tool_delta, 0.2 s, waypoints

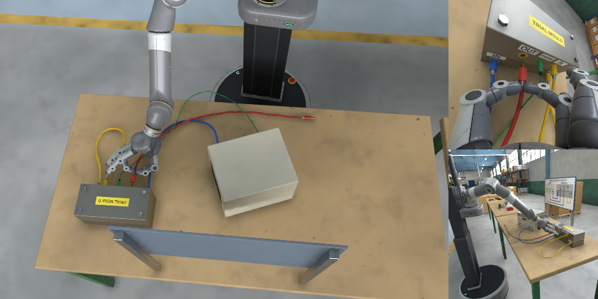R -385 1466 558, -44 65 -62, -86 -50 8, 2, tips 0 -16 159, 30 94 177, 0 10 161, -30 94 177. Base. Camera 2408, -3 91 40, 100 3 0

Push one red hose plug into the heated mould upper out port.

R507500506500509500498t500509495i500500500m500485491r500501499 B499500500
